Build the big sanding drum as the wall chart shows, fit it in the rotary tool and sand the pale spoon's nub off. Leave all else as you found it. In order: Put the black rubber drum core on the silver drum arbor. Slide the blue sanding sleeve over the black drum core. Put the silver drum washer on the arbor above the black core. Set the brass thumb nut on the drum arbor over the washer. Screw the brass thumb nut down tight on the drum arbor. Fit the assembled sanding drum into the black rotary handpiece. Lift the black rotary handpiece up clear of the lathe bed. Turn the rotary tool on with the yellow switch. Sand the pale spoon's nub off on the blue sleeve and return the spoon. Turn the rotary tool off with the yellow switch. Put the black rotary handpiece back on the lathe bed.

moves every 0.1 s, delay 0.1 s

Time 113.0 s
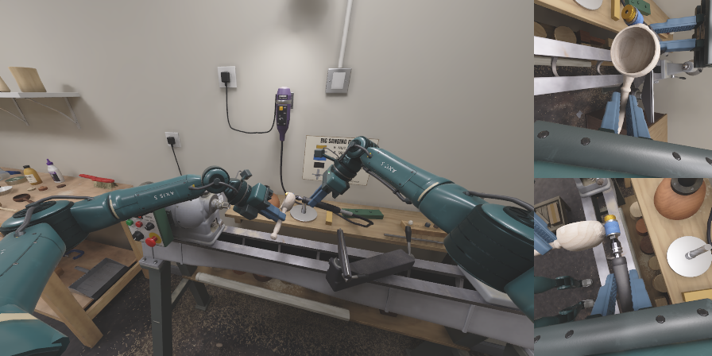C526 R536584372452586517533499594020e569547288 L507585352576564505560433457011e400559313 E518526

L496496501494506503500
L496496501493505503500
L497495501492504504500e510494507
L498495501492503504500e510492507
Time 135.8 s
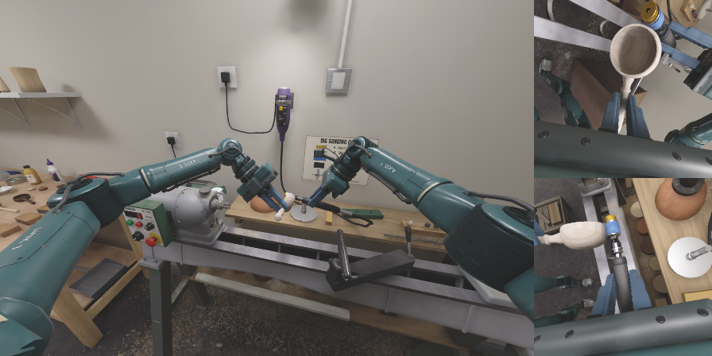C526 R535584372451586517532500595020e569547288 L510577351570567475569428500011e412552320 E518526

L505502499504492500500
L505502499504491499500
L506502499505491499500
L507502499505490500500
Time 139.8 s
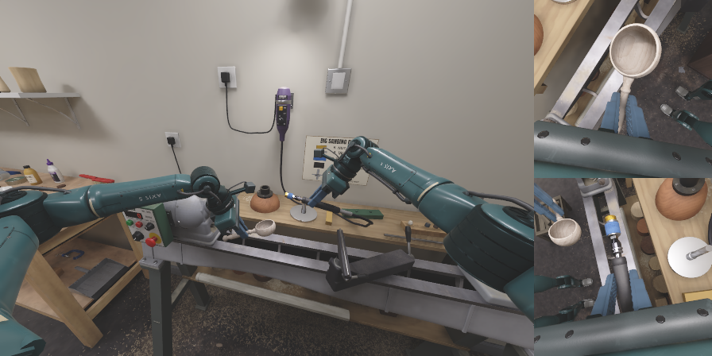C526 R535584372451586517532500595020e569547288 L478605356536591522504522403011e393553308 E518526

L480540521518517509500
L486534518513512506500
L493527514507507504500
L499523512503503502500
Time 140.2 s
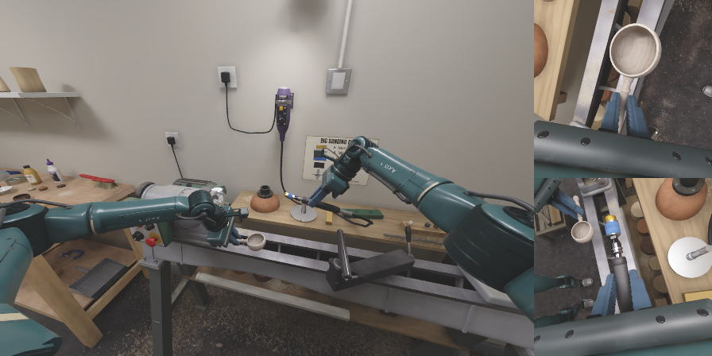C526 R535584372451586517532500595020e569547288 L472620364532589533483540410011e392558307 E518526

L501521511
L502515508501500500500
L501511504
L501506501
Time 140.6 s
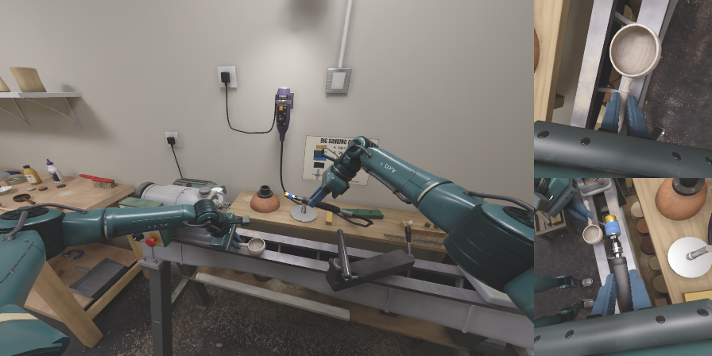C526 R535584372451586517532500595020e569547288 L473627367532588535482541411011e394561309 E518526

L500505500
hold
hold
hold
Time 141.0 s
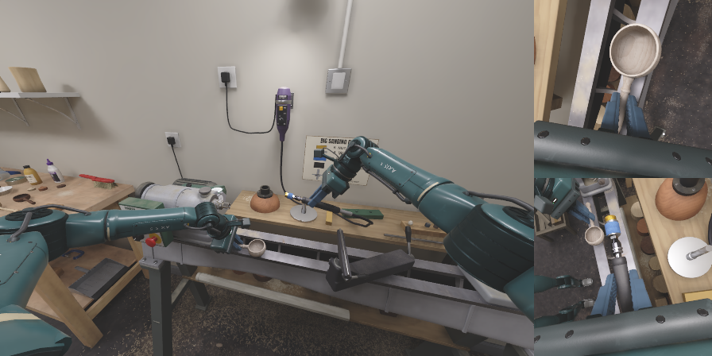C526 R535584372451586517532500595020e569547288 L473628367532588535483541411011e394561309 E518526

L500500500500500500512
hold
hold
hold
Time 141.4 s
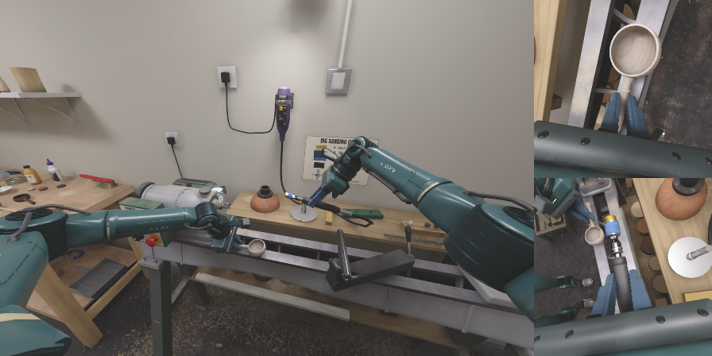C526 R535584372451586517532500595020e569547288 L473628367532588535483541411011e394561309 E518526

hold
hold
hold
hold
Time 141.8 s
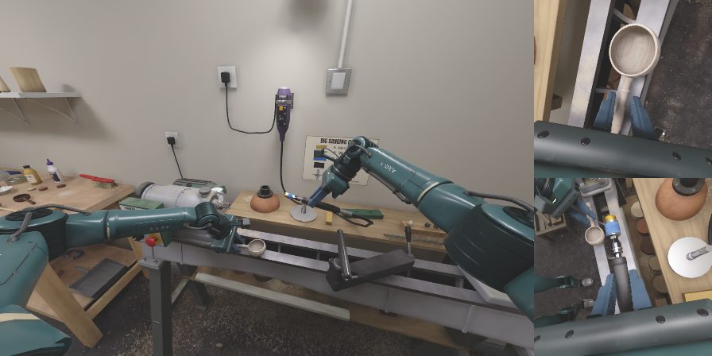C526 R535584372451586517532500595020e569547288 L473628367532588535483541411023e394561309 E518526

L498494498
L495484494e491490494
L492473491e489487492
L492465491e487486490
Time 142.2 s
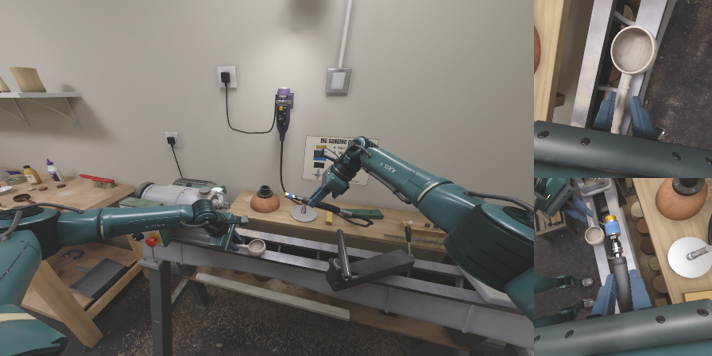C525 R535584372451586517532500595020e569547288 L471620365532588535483542411023e391558307 E518526

L494457494
L497449497
L500445500
L501444501499499499500
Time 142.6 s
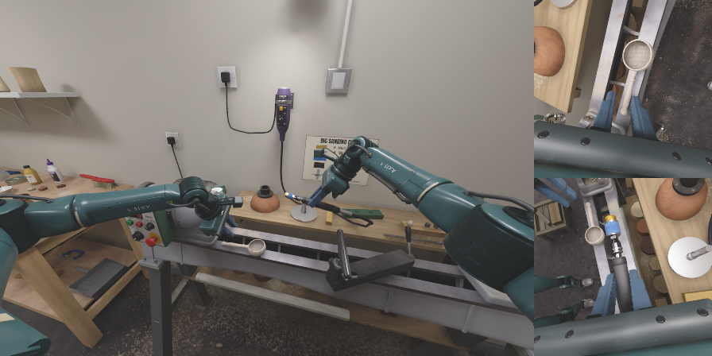C525 R535584372451586517532500595020e569547288 L469601363532588535483542411023e388552304 E518526

L503444504500498498500
L506444509501496496500
L511446514501492492500e508484507
L515448520501489488500
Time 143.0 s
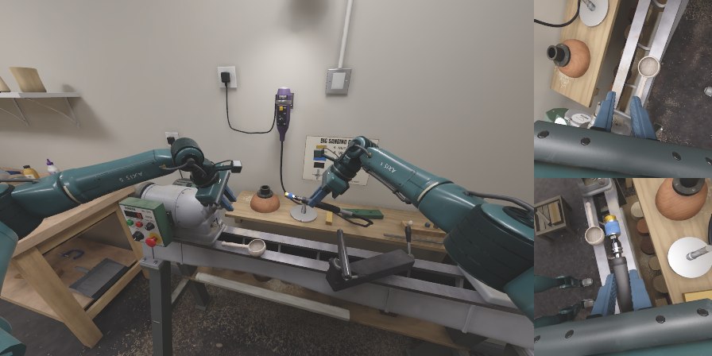C526 R535584372451586517532500595020e569547288 L472577367536586537491543410023e391546306 E518526

L518451525501486485500
L521454530502484483500
L524456533503482481500
L525457535503481480500
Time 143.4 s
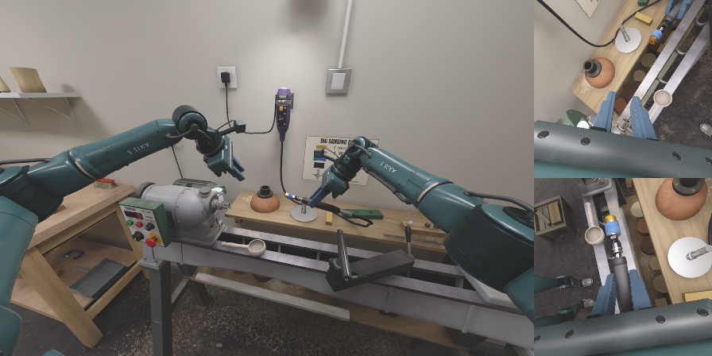C526 R535584372451586517532500595020e569547288 L481557379546575548523543413023e398541312 E518526

L524457535503481479500
L523456535503481479500e523488512
L523456535503481479500e526486512
L523456535503480479500
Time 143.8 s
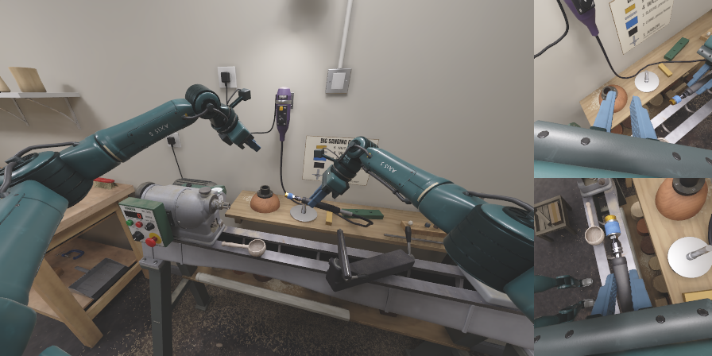C526 R535584372451586517532500595020e569547288 L491538394550558564558532425023e409536317 E518526

L522457534503480480500
L522457534503481480500
L521459533503482480500
L519461532503483481500
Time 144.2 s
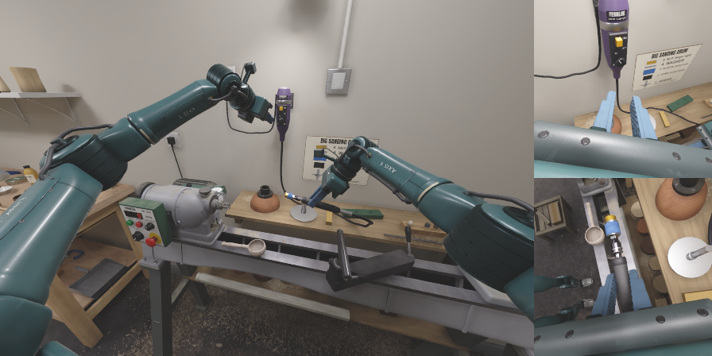C526 R535584372451586517532500595020e569547288 L501520408545542579583512446023e425531322 E518526

L515471528503486486500
L511486522502491492500
L508497518
L506503515
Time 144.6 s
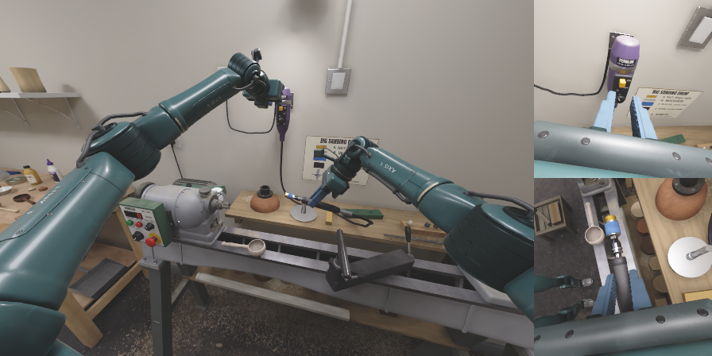C526 R535584372451586517532500595020e569547288 L506512419539534585591500458023e438527323 E518526

L505504511
hold
L501501501
hold
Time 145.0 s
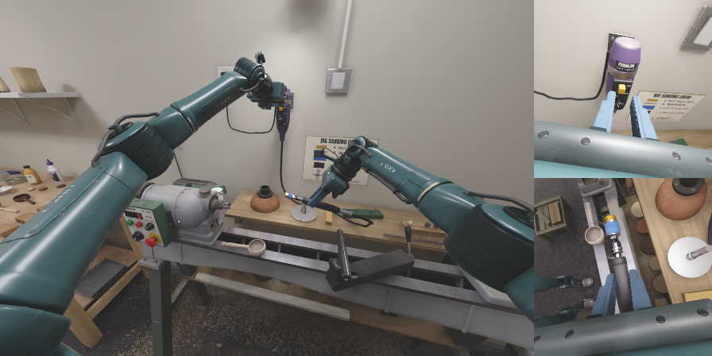C526 R535584372451586517532500595020e569547288 L508513421539534585591500458023e442527323 E518526

hold
hold
L502503508500499499500
L505505516
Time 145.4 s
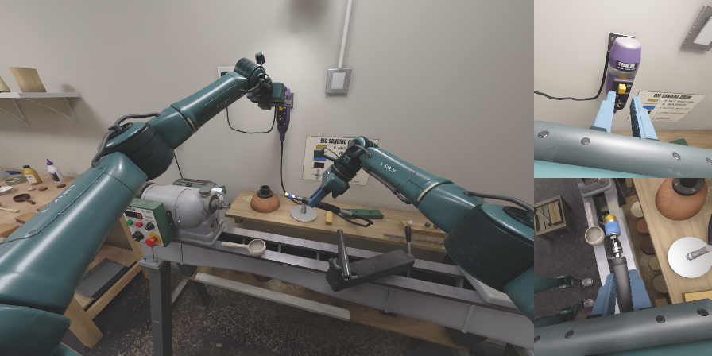C525 R535584372451586517532500595020e569547288 L508513423539534586591500459023e443528324 E518526

L508507517
L507506515
L505504511
L503502507
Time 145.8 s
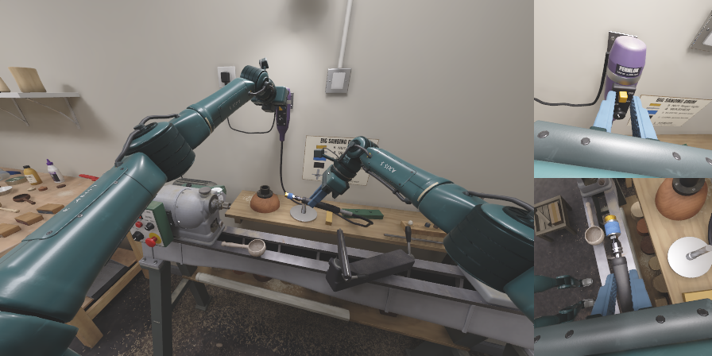C526 R535584372451586517532500595020e569547288 L511516429539534586591499459023e454527323 E518526

L501501504
hold
hold
L500499499500500500477
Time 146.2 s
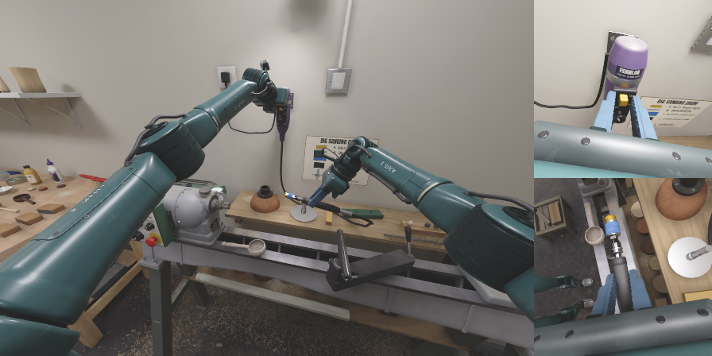C526 R535584372451586517532500595020e569547288 L511516430539534586591500459023e457527322 E518526

hold
L500500500
hold
hold
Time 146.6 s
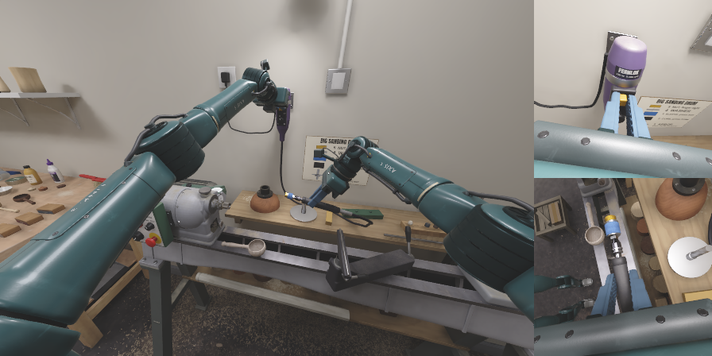C525 R535584372451586517532500595020e569547288 L511516430539534586591499459011e456527322 E518526

L499503501
L499506501
L499509501
L499510501
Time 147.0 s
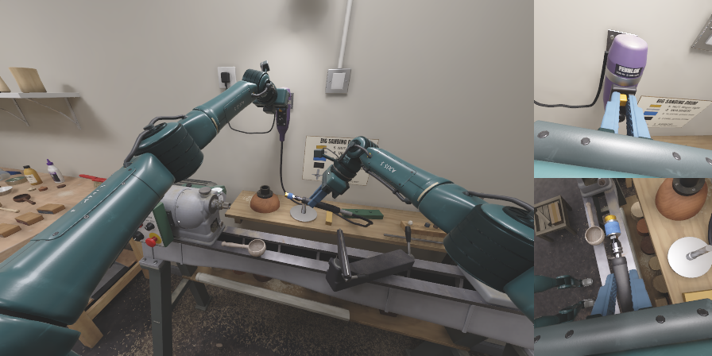C525 R535584372451586517532499595020e569547288 L511518430539534586591499459011e455528323 E518526

L499508501
L499507501
hold
hold
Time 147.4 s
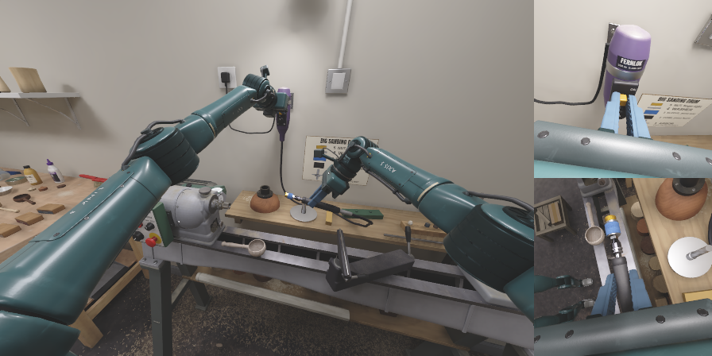C525 R535584372451586517532499595020e569547288 L511520430539533586591499459011e453530324 E518526

hold
L499503501
L499501501500500501512
hold
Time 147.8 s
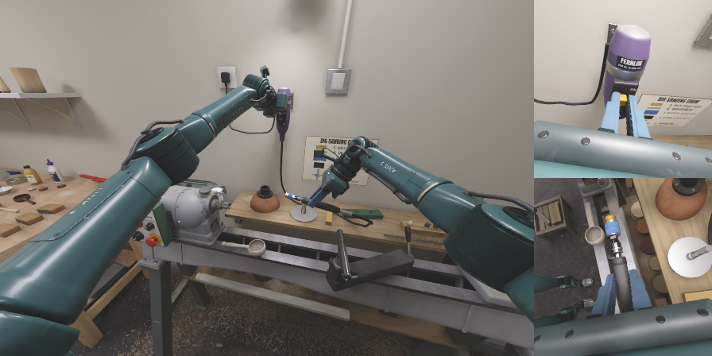C525 R535584372451586517532500595020e569547288 L511520430539533586591499459015e453530324 E518526

hold
hold
R500500499 L500498497
R496507495500499499500 L496495489
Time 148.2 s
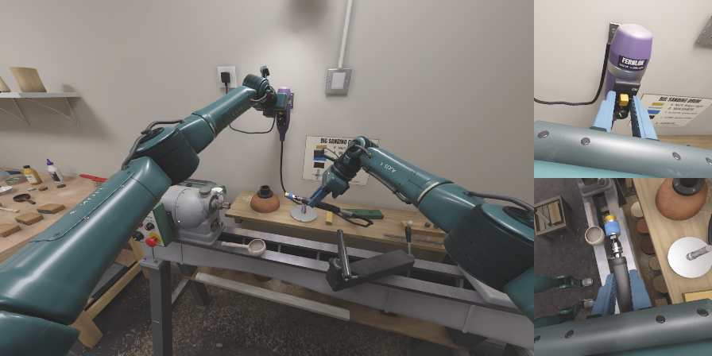C525 R535584372451586517532500595020e569547288 L511520430539534586591500459023e453529324 E518526

R492516490499498497500 L490491479
R487525485499497496500 L482487468
R484530481499497495500 L476484460
R483533479499497495500 L470482458
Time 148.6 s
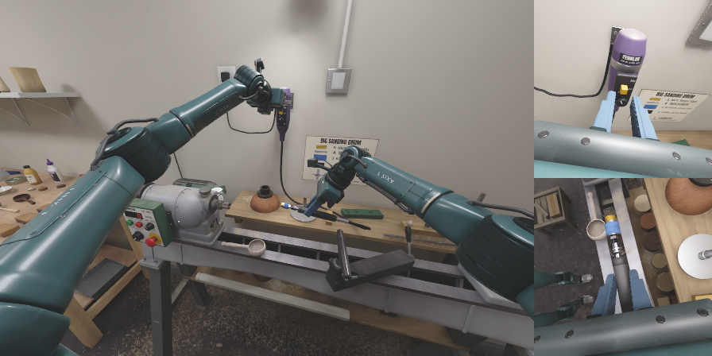C526 R530595366456589514528499596020e575552287 L504515417539533586591500459023e434529323 E518526

R483532479499497495500 L467483460
R484533481499497495500 L466484463499500500500e457495486
R485533483499497495500 L467484466
R490530487499498497500 L474487473
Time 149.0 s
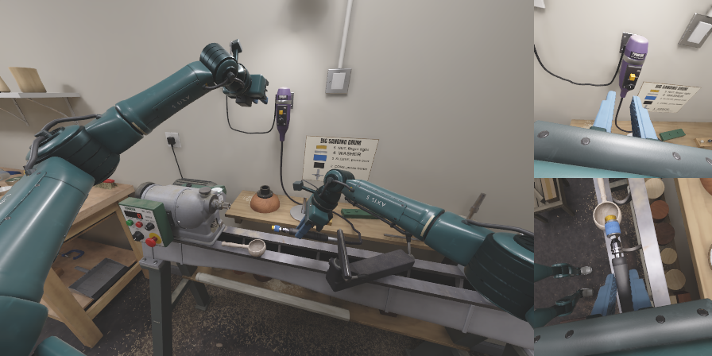C526 R523609358462592511524499597020e577558285 L490508401539534586591500459023e415528318 E518526

R494527492499498498500 L483491482
R497526496 L492496491
R498525498
R500524500
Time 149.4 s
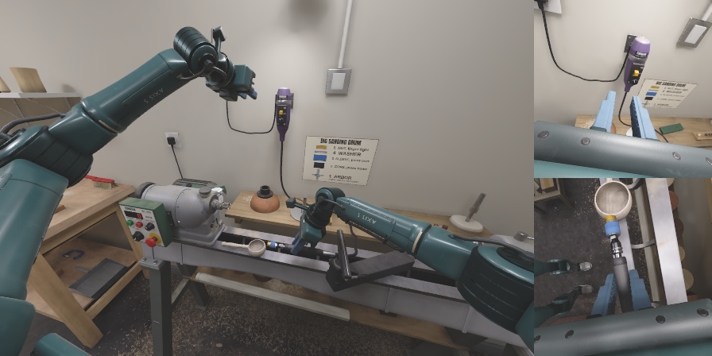C526 R521621356464593509523499597020e576563285 L485506396539534586591500459023e410528316 E518526

R500523500
R500517500
R500509500
R500505500
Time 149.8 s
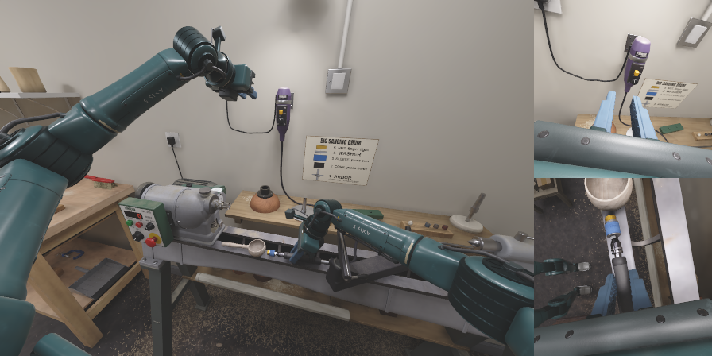C526 R521629356464593509523499597020e575567285 L485506396539534586591500459023e410528316 E518526

R500504500
R500502500
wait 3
R500501500500500500513
hold
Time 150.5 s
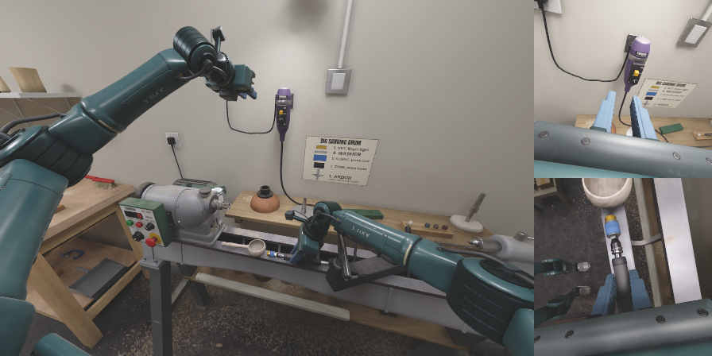C525 R521629356464593509522499597020e574567285 L485506396539534586591500459023e410528316 E518526

R500501500
hold
R501498500
R504491499
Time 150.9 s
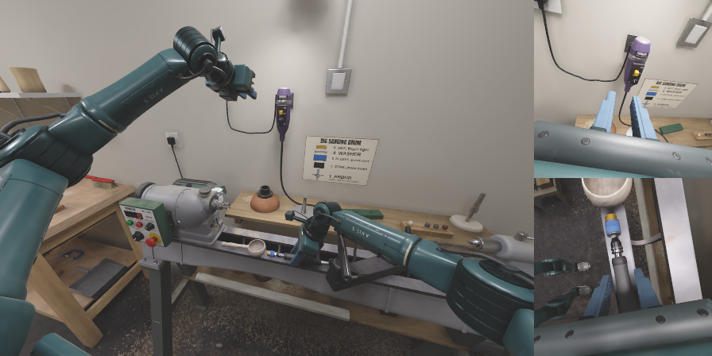C525 R521630356464593509522499597033e574567285 L485506396539534586591500459023e410528316 E518526

R507482498
R509475497
R508470496500500500517
R505465491
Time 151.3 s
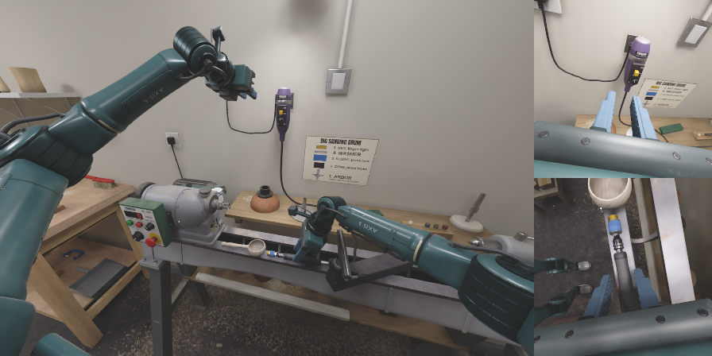C525 R524621355464593509523499597033e580562284 L485506396539534586591500459023e410528316 E518526

R501460487
R499457483
R497458482e514474495 Le500501500
R497466485
